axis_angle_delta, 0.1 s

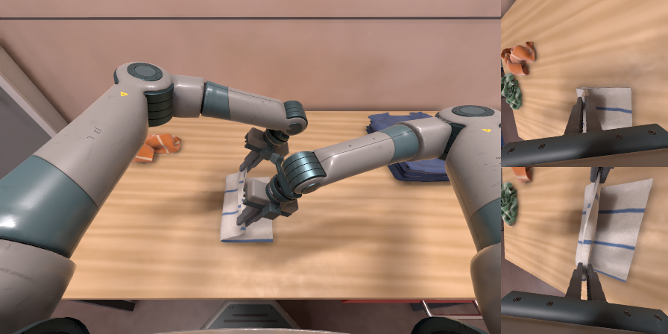R 387 19 890, 0 49 -87, -1 -87 -49, 10. L 584 19 889, 6 49 -87, 3 -87 -49, 7. Base. Head 0 50. Camera 133 -1 1439, 64 0 -77, 0 -100 0

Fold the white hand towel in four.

right position: 0.0 -2.1 -1.8; rotation: 1.00 0.01 0.00 6.1; gripper: 0.6
left position: 0.0 -2.2 -1.8; rotation: 0.98 -0.17 0.09 5.7; gripper: 0.7
